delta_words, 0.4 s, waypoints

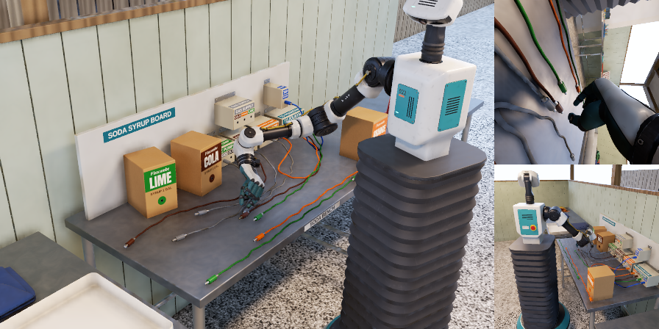R 5 998 1709, -41 74 -53, 78 -2 -63, 8, tips 15 30 124, 15 63 125, 7 43 75, -10 40 66, -22 39 59. Base. Camera 1053, 0 44 90, 100 -1 0

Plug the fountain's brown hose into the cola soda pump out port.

R left 4 down 40 near 7 ccw 1 open 3t500498500i500502500m500500500r500500500l500500500 B500500500
